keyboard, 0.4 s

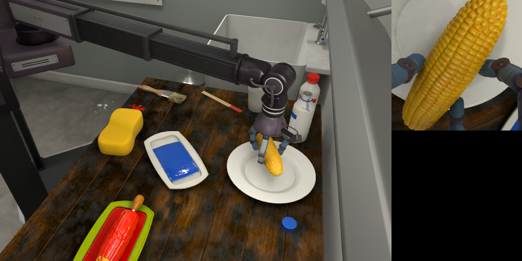R 209 652 701, 0 100 0, -99 0 -13, 60, tips 0 -47 147, 29 17 146, -28 17 146. Camera 741, 0 63 78, 100 -1 0

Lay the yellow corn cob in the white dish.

> a87 w7 q6 x15 middle -1 -1 0
